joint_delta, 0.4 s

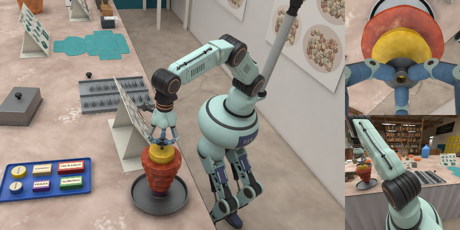R joints 80 40 57 9 81 -162, 111 -608 279, 0 0 -100, 17 98 0, 18, tips 0 -18 132, 15 8 132, -15 7 132. Torso joints 238. Base. Camera 882 -1184 1060, -65 51 -56, 59 81 6

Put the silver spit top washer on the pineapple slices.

R498501517500482499485t500505497i496496497m503496497
